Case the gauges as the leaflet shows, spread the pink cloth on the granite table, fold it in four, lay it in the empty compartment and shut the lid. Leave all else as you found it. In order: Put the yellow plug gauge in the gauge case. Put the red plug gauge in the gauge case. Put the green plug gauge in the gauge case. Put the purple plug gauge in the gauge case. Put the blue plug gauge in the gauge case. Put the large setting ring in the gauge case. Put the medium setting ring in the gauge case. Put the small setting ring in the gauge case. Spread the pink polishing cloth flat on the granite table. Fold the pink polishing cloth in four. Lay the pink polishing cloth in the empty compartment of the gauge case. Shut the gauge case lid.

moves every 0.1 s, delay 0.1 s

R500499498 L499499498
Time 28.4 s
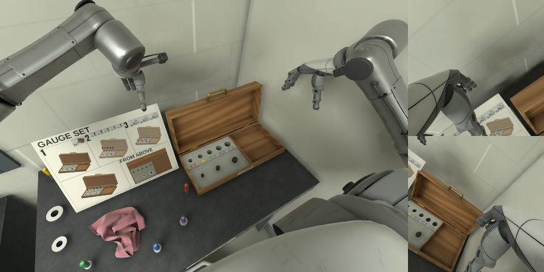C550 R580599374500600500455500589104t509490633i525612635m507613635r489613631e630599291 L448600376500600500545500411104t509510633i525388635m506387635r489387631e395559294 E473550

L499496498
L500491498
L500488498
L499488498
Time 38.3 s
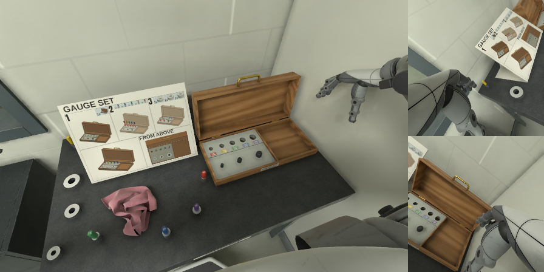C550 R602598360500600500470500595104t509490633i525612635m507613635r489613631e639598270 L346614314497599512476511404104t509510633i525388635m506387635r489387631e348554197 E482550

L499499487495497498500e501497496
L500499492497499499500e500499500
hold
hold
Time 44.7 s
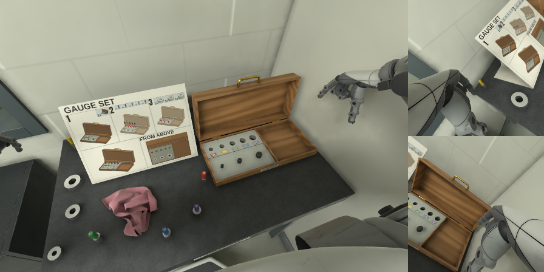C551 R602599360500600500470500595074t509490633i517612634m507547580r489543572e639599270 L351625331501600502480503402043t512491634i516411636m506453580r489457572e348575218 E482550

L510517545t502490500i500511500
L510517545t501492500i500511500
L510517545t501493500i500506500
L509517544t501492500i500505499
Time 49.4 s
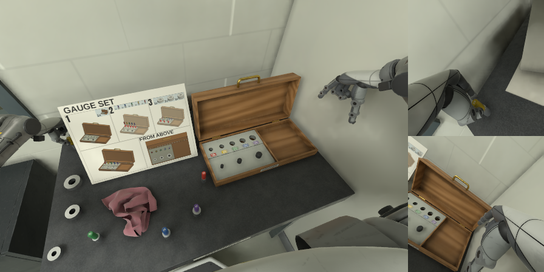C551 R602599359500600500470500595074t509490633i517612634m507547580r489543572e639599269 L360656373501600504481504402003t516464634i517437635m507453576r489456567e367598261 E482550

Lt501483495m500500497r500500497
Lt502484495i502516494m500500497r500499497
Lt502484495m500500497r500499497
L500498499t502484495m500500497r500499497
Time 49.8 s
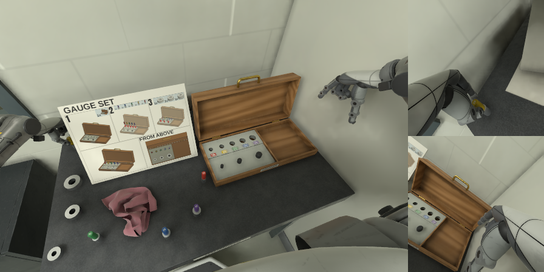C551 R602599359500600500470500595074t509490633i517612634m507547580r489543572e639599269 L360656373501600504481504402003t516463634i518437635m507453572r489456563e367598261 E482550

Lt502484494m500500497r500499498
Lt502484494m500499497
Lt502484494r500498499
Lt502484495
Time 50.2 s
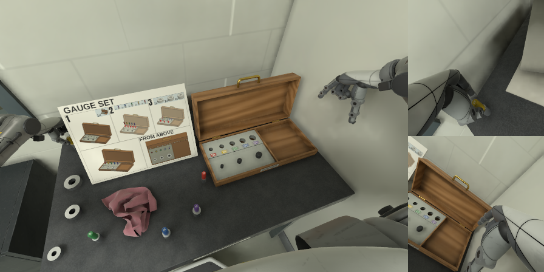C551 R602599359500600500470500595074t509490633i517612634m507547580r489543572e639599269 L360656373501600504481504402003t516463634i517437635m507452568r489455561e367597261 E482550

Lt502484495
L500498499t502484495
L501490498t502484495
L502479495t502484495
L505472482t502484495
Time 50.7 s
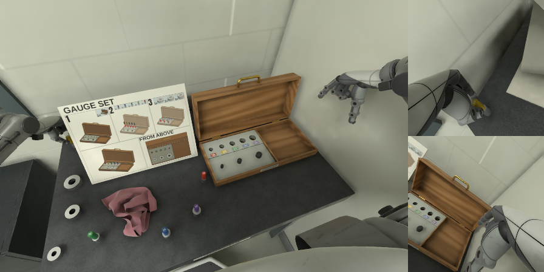C551 R602599359500600500470500595074t509490633i517612634m507547580r489543572e639599269 L361653373501600504481504402003t516463634i517437635m507452568r489453560e366597260 E482550

L510469466t502483495
L514470456t502484495
L516472453t502484495
L516474453t502484494
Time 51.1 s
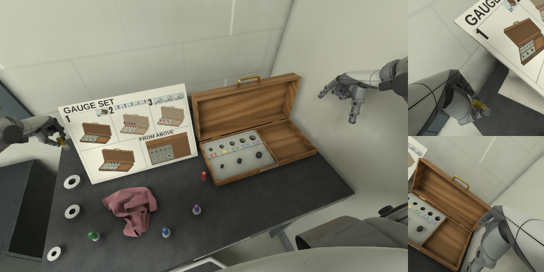C551 R603599359500600500470500595074t509490633i517612634m507547580r489543572e639599269 L366640359500600505481505402003t516463634i517437635m507452568r489453560e359594246 E482550

L517474454t502484494e483483460
L523476458t502484494
L532479463t502484495
L542486476t502484495
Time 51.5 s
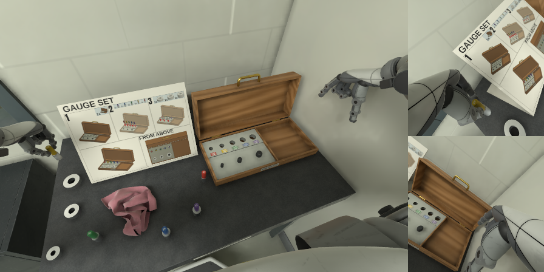C551 R602598359500600500470500595074t509490633i517612634m507547580r489543572e639598270 L375628340500600505481505402003t516463634i517437635m507452568r489453560e352587228 E482550

L550493491t502484495
L554500503t502484495
L554503511t502484495
L553504513t502484495
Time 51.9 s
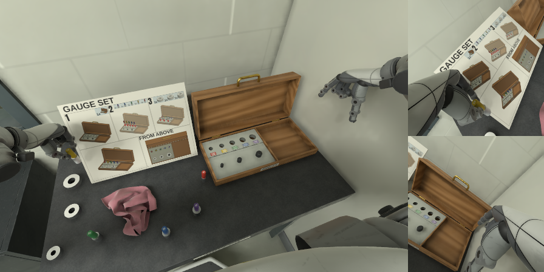C550 R602598360500600500470500595074t509490633i517612634m507547580r489543572e639598270 L396626337501600504481504402003t516463634i517437635m507452568r489453560e353591229 E482550

L554504513t502483495
L553505512t502484495
L553505512t502484495
L553504512t502484494
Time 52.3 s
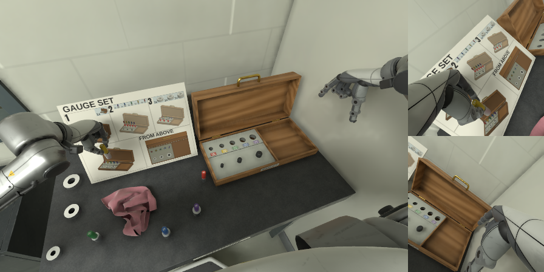C551 R602598359500600500470500595074t509490633i517612634m507547580r489543572e639598270 L420629343501600504481504402003t516463634i517437635m507452568r489453560e363602245 E482550

L552504513t502484494
L552505513t502484494
L552505513t502484495
L552504512
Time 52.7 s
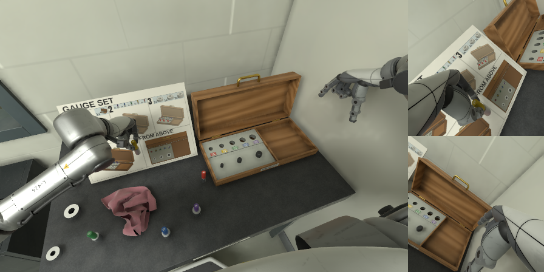C551 R602598359500600500470500595074t509490633i517612634m507547580r489543572e639598270 L443631349501600504481504402003t516463634i517437635m507452568r489453560e376610261 E482550

L552504512
L552504512
L552505512
L552504512
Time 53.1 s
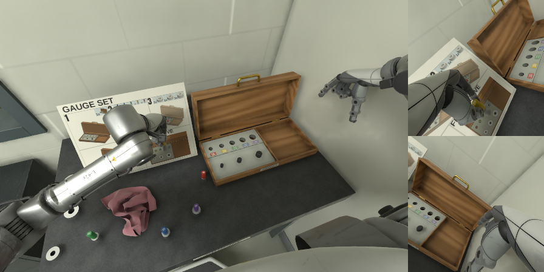C551 R602598359500600500470500595074t509490633i517612634m507547580r489543572e639598270 L466634355501600503481504402003t516463634i517437635m507452568r489453560e393615275 E482550

L552504512e541499526
L552504513
L551504513
L552505512
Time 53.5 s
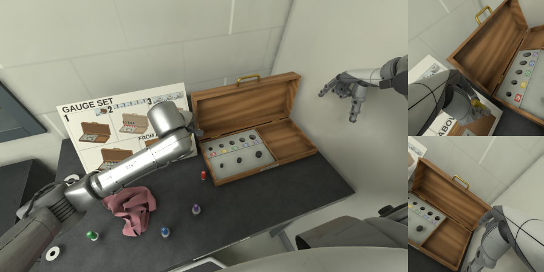C551 R602598359500600500470500595074t509490633i517612634m507547580r489543572e639598270 L490636361501600503481503402003t516463634i517437635m507452568r489453560e412616286 E482550

L552505512
L551505512e544490516
L548507511e539485516
L532511508e523486513
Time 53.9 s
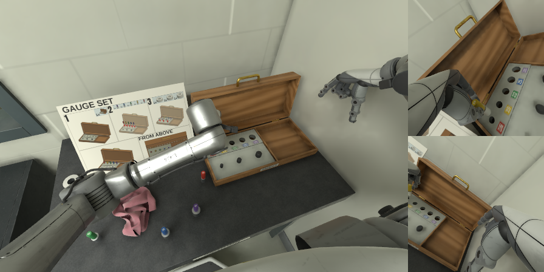C551 R602599359500600500470500595074t509490633i517612634m507547580r489543572e638598270 L513640367501600503481503402003t516463634i517437635m507452568r489453560e432614293 E482550

L514516503e509494506
L502513500e502500501
hold
hold
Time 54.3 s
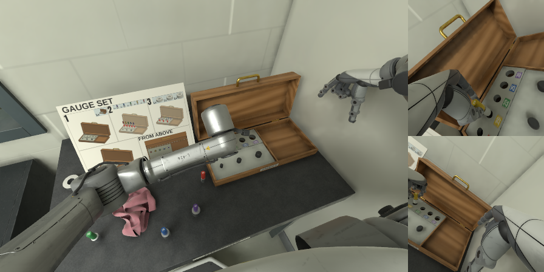C551 R602598359500600500470500595074t509490633i517612634m507547580r489543572e638598270 L519645369501600504481504402003t516463634i517437635m507452568r489453560e438610296 E482550

hold
L500499499
hold
hold
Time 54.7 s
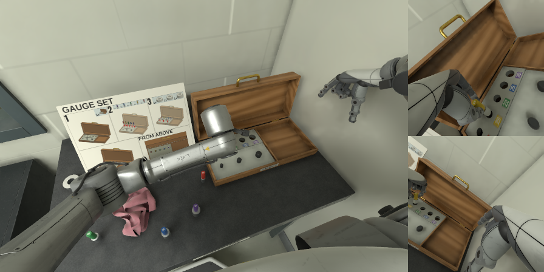C551 R602599359500600500470500595074t509490633i517612634m507547580r489543572e638598270 L519645369501600504481504402003t516463634i517437635m507452568r489453560e438610296 E482550

hold
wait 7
L498501498
L497503498501500500500
L498504498
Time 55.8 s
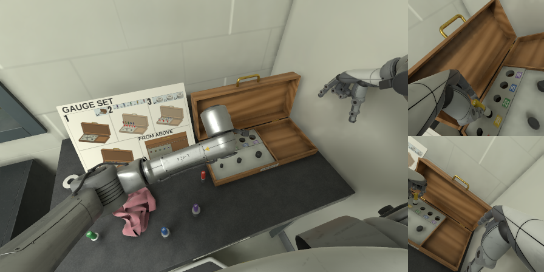C551 R602599359500600500470500595074t509490633i517612634m507547580r489543572e638598270 L519646369501600504481504402003t516463634i517437635m507452568r489453560e437611296 E482550

L499504498501500499500
L499504498
L499505499
L499507499
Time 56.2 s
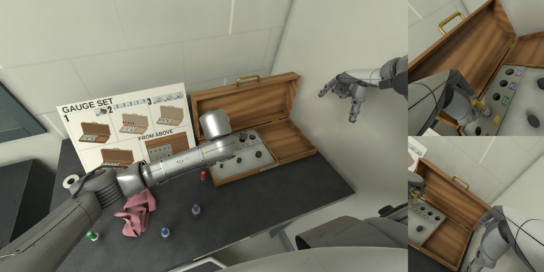C551 R602598359500600500470500595074t509490633i517612634m507547580r489543572e638598270 L519648369502600505481505402003t516463634i517437635m507452568r489453560e437612295 E482550

L499507498
L499507498
L499506499
L499503499
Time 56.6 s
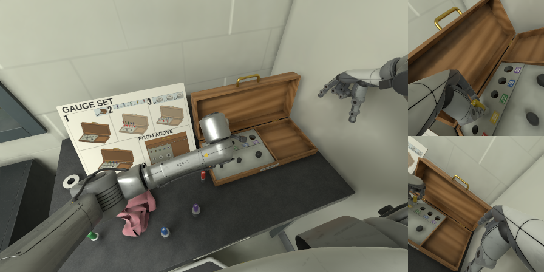C551 R602599359500600500470500595074t509490633i517612634m507547580r489543572e638598270 L519652368502600505481505402003t516463634i517437635m507452568r489453560e437613294 E482550

hold
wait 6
L500499499t502487496i502512496
Lt501496499i501504499
Lt500501500i500499500
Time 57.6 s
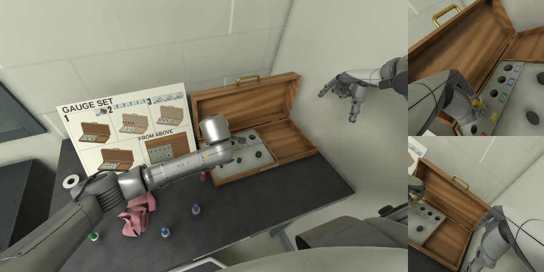C551 R602598359500600500470500595074t509490633i517612634m507547580r489543572e638598270 L519653369502600505481505402003t516463634i517437635m507452568r489453560e437614293 E482550

hold
Lt500501500
Lt500501500i500499500
Lt500503500i500497500
Li499497500
Lm500500502r500501502
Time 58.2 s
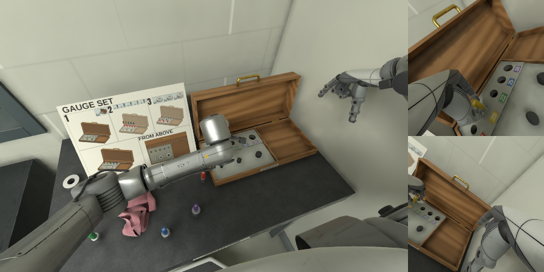C551 R602599359500600500470500595074t509490633i517612634m507547580r489543572e638598270 L519653369502600505481505402007t516466634i517434636m507452568r489453560e437614294 E482550

Lr500502505
L499497498i500499500m500501507r500501506
L499490498m500501505r500501506
L499480498m500501508r500501505
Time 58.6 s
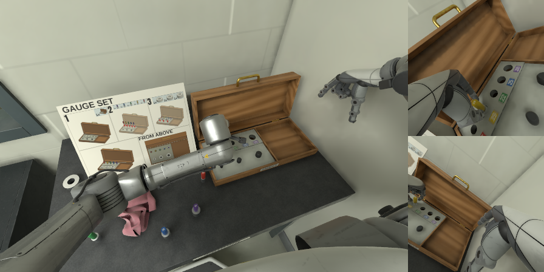C551 R602599359500600500470500595074t509490633i517612634m507547580r489543572e638598270 L519652369502600505481505402010t516468634i516431636m507452570r489455565e437614294 E482550

L498469494m500500506r500502504
L496460489m500500505r500501503e495488509
L494459482e492489508
L493462477
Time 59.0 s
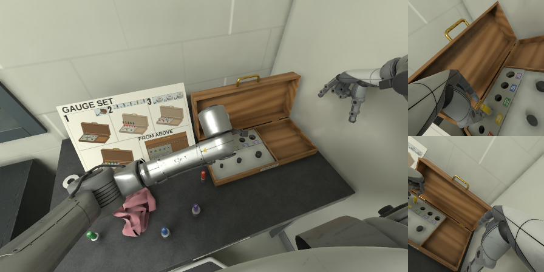C551 R602599359500600500470500595074t509490633i517612634m507547580r489543572e638598270 L518640366502600506481506402010t516468634i517431636m507453579r489457570e435611296 E482550

L494471480500500501500
L496481486m500500501
L498490492
hold
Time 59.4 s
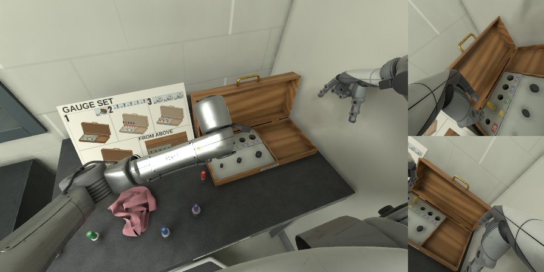C551 R602598359500600500470500595074t509490633i517612634m507547580r489543572e638598270 L516628359502600506481506402010t516468634i517431636m507453580r489456571e433609297 E482550

hold
hold
hold
hold
B498502500
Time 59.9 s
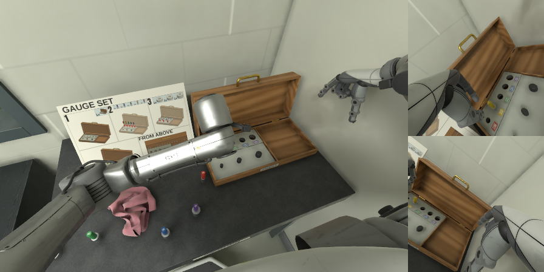C551 R602598359500600500470500595074t509490633i517612634m507547580r489543572e638598270 L515627358502600506481506402010t516468634i517431636m507453580r489456571e433609297 E482550

B492509501
B482519501
B473528502
B466536503
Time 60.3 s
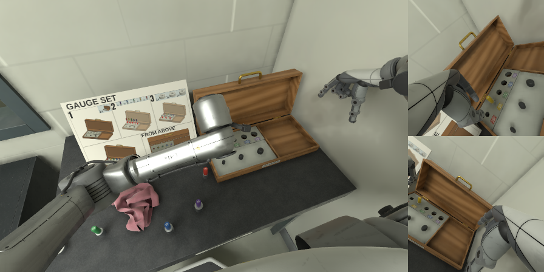C551 R601599358500600499470501595074t509490633i517612634m507547580r489543572e638598269 L515627357501600505481505402010t516468634i517431636m507453580r489456571e432609297 E482550

B461541503
B459543503
B461541503
B465538502
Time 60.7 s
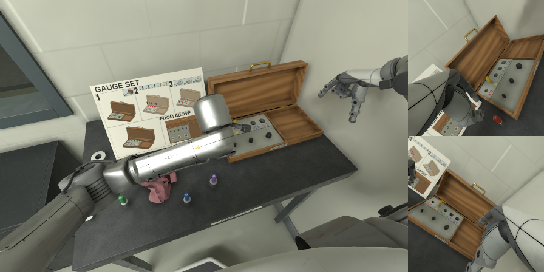C550 R602598359500600500470500595074t509490633i517612634m507547580r489543572e640598273 L515627358502600506481506402010t516468634i517431636m507453580r489456571e434609301 E482550

B471531502
B478523502
B488513501
hold
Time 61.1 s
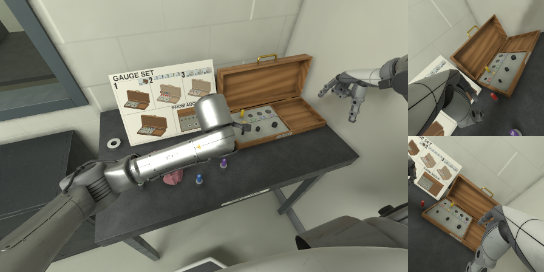C550 R602598360500600500470500595074t509490633i517612634m507547580r489543572e640599272 L516627359502600506481506402010t516468634i517431636m507453580r489456571e434609300 E482550

hold
hold
hold
hold
